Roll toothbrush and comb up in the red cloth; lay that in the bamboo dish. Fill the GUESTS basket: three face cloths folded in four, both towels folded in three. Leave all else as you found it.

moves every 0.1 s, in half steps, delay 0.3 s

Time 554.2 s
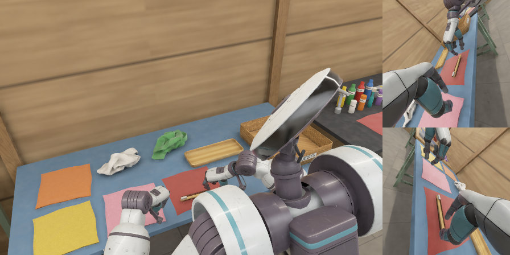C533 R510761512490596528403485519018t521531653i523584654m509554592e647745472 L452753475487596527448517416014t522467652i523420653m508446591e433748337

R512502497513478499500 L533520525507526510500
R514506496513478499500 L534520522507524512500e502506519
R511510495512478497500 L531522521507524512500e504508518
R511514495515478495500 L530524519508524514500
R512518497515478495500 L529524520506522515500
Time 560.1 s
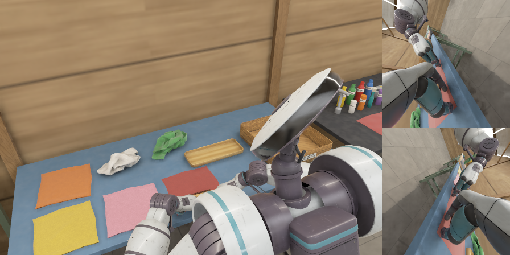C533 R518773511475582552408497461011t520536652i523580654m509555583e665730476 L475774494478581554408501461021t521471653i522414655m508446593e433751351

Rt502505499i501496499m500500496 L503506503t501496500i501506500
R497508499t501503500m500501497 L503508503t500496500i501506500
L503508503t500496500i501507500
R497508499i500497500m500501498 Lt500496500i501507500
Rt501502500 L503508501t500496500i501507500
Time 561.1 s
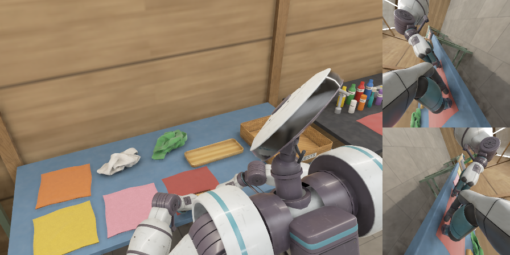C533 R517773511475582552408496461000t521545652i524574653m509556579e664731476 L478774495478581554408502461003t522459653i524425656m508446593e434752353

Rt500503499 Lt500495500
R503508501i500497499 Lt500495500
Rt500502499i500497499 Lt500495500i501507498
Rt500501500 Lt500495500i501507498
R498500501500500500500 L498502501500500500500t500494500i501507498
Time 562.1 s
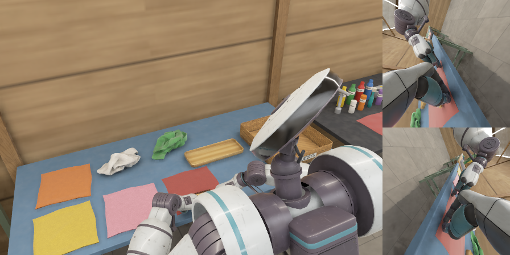C533 R516772511475582552408496461000t522550651i525570653m509556578e664731476 L478774495479581554408502461000t521449654i525433656m508446592e434752353

Rt500494502i499505502m500499514 Lm500500499
Rt500498502i500502502 Lt500493498i501507498
Ri500500502 Lt501490497i502510497m500500496
Rt500503501i501497501
Rt500504500i501495500 Lt501494498i501506498m500500496
R501504502t500501500i500497499 Lm500500499
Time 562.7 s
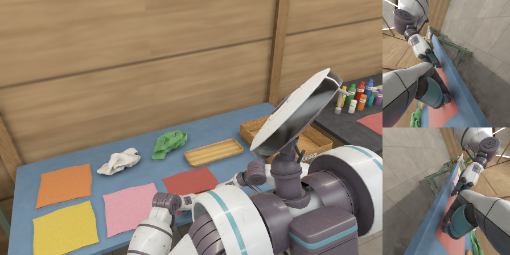C533 R516772511475582552408496461000t522547652i524572655m509554589e664731476 L478774495478581554408502461000t521449653i525434655m508446588e434752353

Rt500505499i501492498m500500499 Lt501493498i501508498
R503500501t500504499i501493498m500500498 L498498501t501494498i501507498
R501484502497500499500t500496500i500502500 L498484501497500499500t501503500i500498500m500500503
R501472502495500498500t500482500i498519501m500500501 L498470501495500498500t500518501i497483501m500500506
R502474504489500494500t501480501i497523500 L496472502487500495500t500524500i497480500m500500507
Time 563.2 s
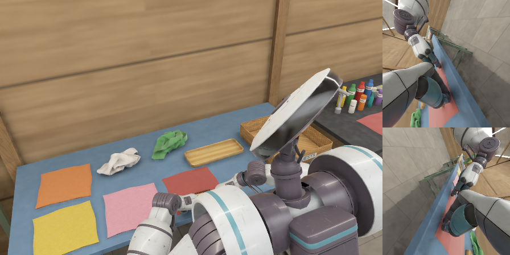C533 R516772511475582552408496461000t522550653i525568655m509555592e664731476 L478774495478581554408502461000t521449653i525434656m508446584e434752353

R504484505483500490500t500480500i498520499 L492484501479500492500i497477500m500500506
R503490507477500488500 L488490503476500491500i498486498m500500503
R503494507475500487500 L487494501476500491500
R503496507475498489500i499501500 L489496500476500491500i500498499
R504496509477498488500 L489496500475500489500i500499500
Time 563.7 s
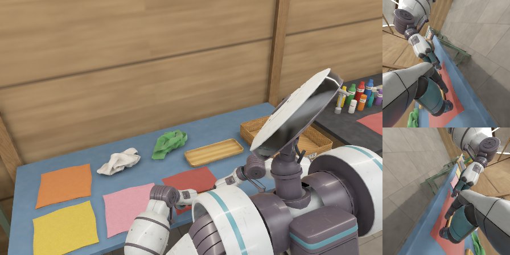C533 R517767511478586545408497462019t522531654i523587655m509555592e663727481 L477768494481587546408501461019t521471654i523417656m509446592e431750359

R506496508476500486500 L489496500474500490500
R503498507475500487500 L487498501474500490500e497492543
R503500507475500489500 L488498503475500489500
R503500507477500488500 L487500501476500491500
R505498507480500489500 L487500501477500493500
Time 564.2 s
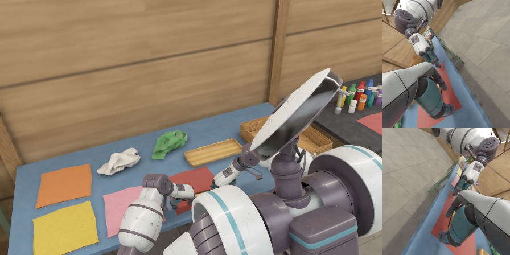C533 R519766512488596525408499461027t522526653i522591655m509555592e657724488 L474767493490596525408500461027t521475654i522409655m509446593e427747370

R502498505481500491500 L492500501480500494500
R502500504486500493500 L494500501484500494500
R502500504491500495500 L496500500489500496500
hold
R500500500497500499500
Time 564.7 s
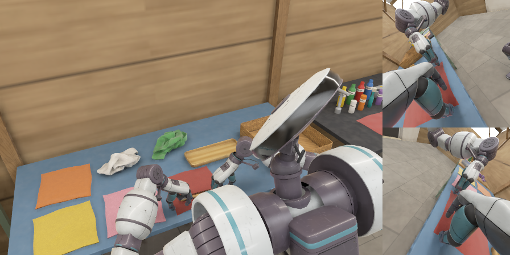C533 R520766513498600504408499461027t522526653i522591655m509555592e651722492 L471767493498600504408500461027t521475654i522409655m509446593e426744379

hold
R500500500
Rt500499500m500500501
Rt500494501i501508502m499501506
Rt499481502i502519502m498508531
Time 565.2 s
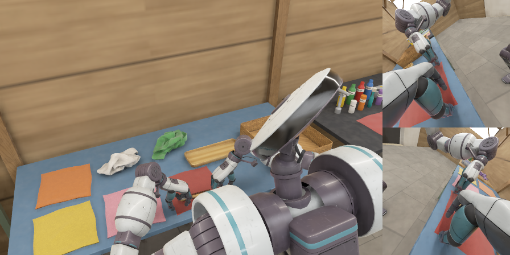C533 R520766514500600500408500461027t522526653i522591655m509555592e649722493 L471767493500600500408500461027t521475654i522409655m509446593e426744381

Rt500471501i505531500m496538554
Rt501471499i506530497m497567553
Rt501478497i506520497m499561530
Rt500488497m501536509
Rm501517499
Rm500509499
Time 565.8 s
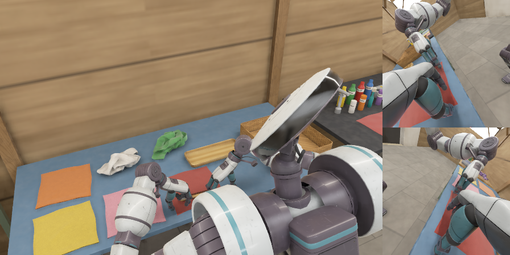C533 R520766514500600500408500461099t522495654i527625655m505602653e649722493 L471767493500600500408500461027t521475654i522409655m509446593e426744381

hold
Lt500502500i500497501m500500502
Lt500511501i501486502m499499516
Lt500525501i502477501m498480544
Lt501531500i506469499m497440557
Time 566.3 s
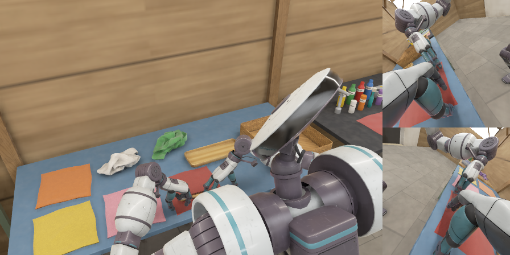C533 R520766514500600500408500461119t521486652i530628654m506630654e649722493 L471767493500600500408500461027t521475654i522409655m509446593e426744381

Lt501525499i504475497m498429543
Lt500516497i506485497m499444517
Lt500508498m500476501
Lm500491499
Rt500501500i500499500m500499500 Lt500499500i501500500m500500499
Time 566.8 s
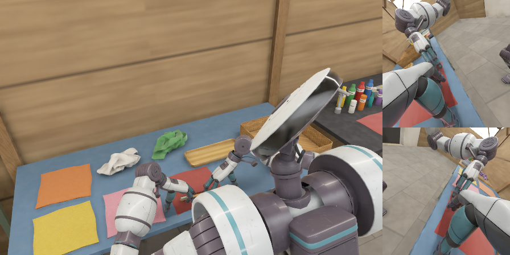C533 R520766514500600500408500461119t521486652i530628654m506630654e649722493 L471767493500600500408500461108t522508654i527373654m505385655e426744381

R500502500t500504501i500496500m500496500 L503502501t500495501i500503500m500505500
R497504499t500507501i500493500m500492500 L503504503t500492501i500506500m500509500
R495504498t500509501i500494499m500490500 L505504502t500491501i500508500m500510501
R493506499t500511500i500495498m500489500 L508504503t500490500m500511500
R493506499t500511500i500494499m500489500 L509506505t500490500i500506499m500511500
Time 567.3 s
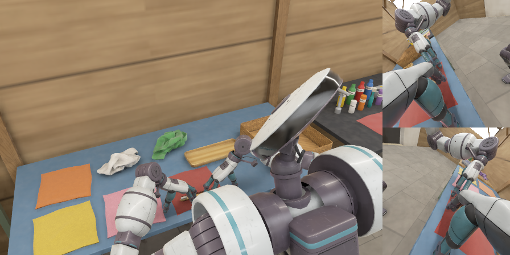C533 R520766514500600500408500461116t521488652i529622656m506628654e649722493 L471767493500600500408500461114t522510653i530377656m505375654e426744381

R494506496502500499500t500511500i500492500m500489500 L509508505t500489500i500508499m500511500
R494506496t500511500i500490500m500489500 L509508505t500489500i500509499m500511500
R493506499t500511500i500489500m500489500 L509508505t500488500i500510500m500511500
R493506499t500511500i500489500m500489500 L509506505t500489500i500510500m500511500
R495506498t500511500i500489500m500489500 L508504503t500490500i500511500m500511500
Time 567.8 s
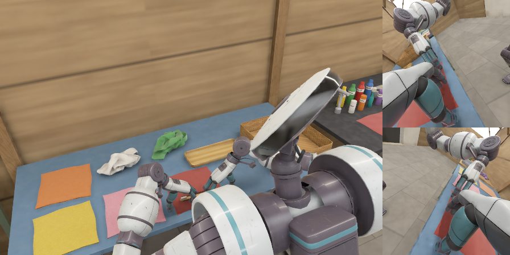C533 R519768513500600500408500461086t522505653i529611655m506611654e648723493 L473769494500600500408499461084t522494653i530389655m506391655e427745382

R495506498t500510500i501489500m500489500 L508504503t500491500i500511500m500505500
Rt500509500i501495500m500495500 L505504502t500492500i500505500m500505500
R498502501t500502500i500495500m500496500 Lt500498500i500505500m500503500
Rt500502500 Lt500498500i500503500
Rt500499500i500499500m500499500 L500500500499500498500t500498500i500503500
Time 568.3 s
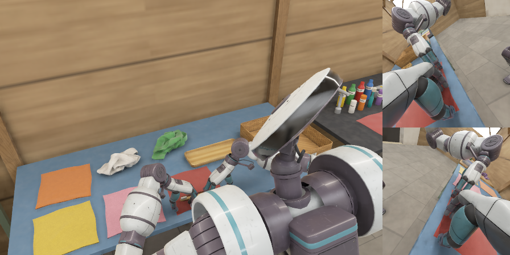C533 R517769512500600500408501461052t522521653i530594655m506593654e646724493 L476770495500600500408499461053t522479653i530405655m506406655e429746383

Rt500507499i500496499m500497499 Lt500501500i500500501
Rt500501500i500499500m500499500 Lt500499500i500501500m500501500
R499504498499500503500t500502500i500498500 L500504500502500499500
R498508496t500498501i500502501m500501501 L503510501
R497512497498500505500i500501500 L503514501
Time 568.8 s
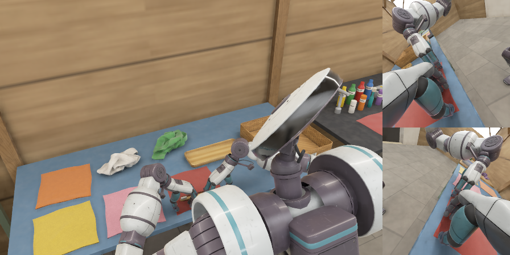C533 R517769513500600500408500461044t522526653i530590654m506590654e646724493 L476771495500600499408500461047t522476653i530408655m506409655e429746383

R497512497 L503512501501500497500
R499510498499500503500 L502508499m500499500
hold
hold
hold
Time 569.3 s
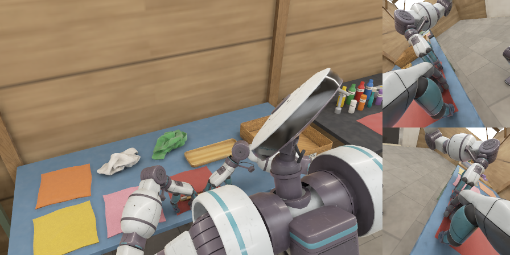C533 R516772512497600499408497461046t521525654i530590654m506591655e647726492 L476773495502600500408502461045t522475653i530410655m506410655e430747382

R498502501t500501499 L500502500
R498504501 L500504500
R500508500
R500510500 L500506500
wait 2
Rt500500501
L499508503
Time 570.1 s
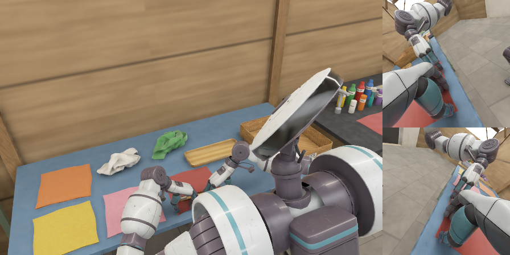C533 R516772512497600499408497461045t521525652i530591654m506591655e646726492 L476773495501600501408502461045t521475653i530410655m506409655e430747382

hold
L501506502
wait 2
Rm500499500 Lt500499500m500501500
Rt500504500i500497500m500495499 Lt500496500i500504500m500504500
Ri500496500m500494500 Lt500495500i500505500m500505500
R500508500t500505500i500496500m500495500 Lm500505500
Rt500505500i500496500m500495500 Lt500495500i500505500m500505500
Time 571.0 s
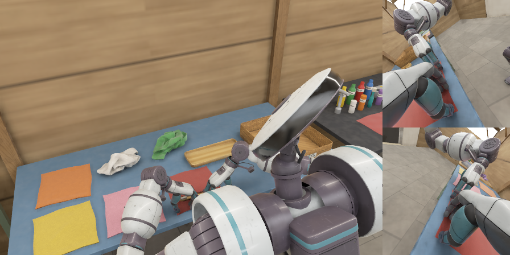C533 R516772512498600500408498461045t521525653i530590654m506590655e646726492 L476773495501600500408501461045t521475653i530410655m506409655e430747382

R498508501t500505500i500496500m500495500 Lt500495500i500505500m500505500
Rt500505500i500496500m500495500 Lt500495500i500505500m500505500
Rt500505500i500496500m500495500 Lt500494500i500505500m500505500
Rt500506500i500496500m500495500 Lt500494500i500505500m500505500
Ri500496500m500495500 Lt500493500i500505500m500505500
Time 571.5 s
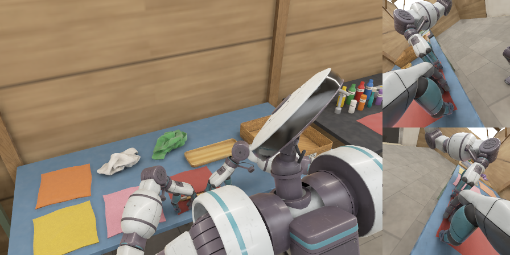C533 R516772512498600500408498461034t521529653i530584654m506582655e646726492 L476773495501600500408501461034t521471654i530418655m506417655e430747382

Rt501506500i500496500m500495500 Lt500493500i500505500m500505500
Rt501506500i500496500m500495500 L500508500t501492499i500505500m500505500
Rt501507500i500496500m500495500 Lt501492499i500505500m500505500
Rt500507500i500496500m500495500 Lt501492499i500505500m500505500
Rt500507499i500496500m500495500 L501506502i500505500m500506500
